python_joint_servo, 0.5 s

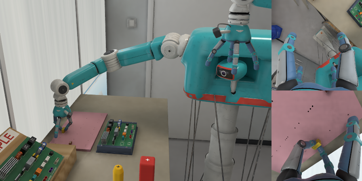R joints -16 71 5 59 -100 72 -136, 191 -771 884, 0 -1 -100, 14 -99 1, 9, tips 0 -11 123, 92 0 112, 0 11 123, -90 0 113. L joints 118 22 -69 81 -63 98 -2, 349 -56 1304, 0 0 -100, 0 -100 0, 126, tips 0 73 123, 73 0 123, 0 -73 123, -73 0 123. Torso joints 571. Base. Camera 1194 -164 1512, -91 -22 -35, -24 97 2
right.servo_j([-0.280, 1.247, 0.089, 1.022, -1.738, 1.248, -2.370])
right.gripper.move(0.009)
right.move_thumb(0.000, -0.011, 0.123)
right.move_index(0.092, 0.000, 0.112)
right.move_middle(0.000, 0.011, 0.123)
right.move_ring(-0.090, 0.000, 0.113)
left.servo_j([2.057, 0.380, -1.199, 1.408, -1.100, 1.712, -0.042])
left.gripper.move(0.126)
left.move_thumb(0.000, 0.073, 0.123)
left.move_index(0.073, 0.000, 0.123)
left.move_middle(0.000, -0.073, 0.123)
left.move_ring(-0.073, 0.000, 0.123)
torso.move(0.571)
base.move(0.000, 0.000, 0.000)

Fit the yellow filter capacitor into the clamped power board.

right.servo_j([-0.314, 1.268, 0.109, 1.063, -1.723, 1.257, -2.346])
right.gripper.move(0.000)
right.move_thumb(0.000, -0.009, 0.122)
right.move_index(0.089, 0.000, 0.114)
right.move_middle(0.000, 0.007, 0.121)
right.move_ring(-0.092, 0.000, 0.112)
left.servo_j([2.057, 0.381, -1.199, 1.409, -1.100, 1.712, -0.041])
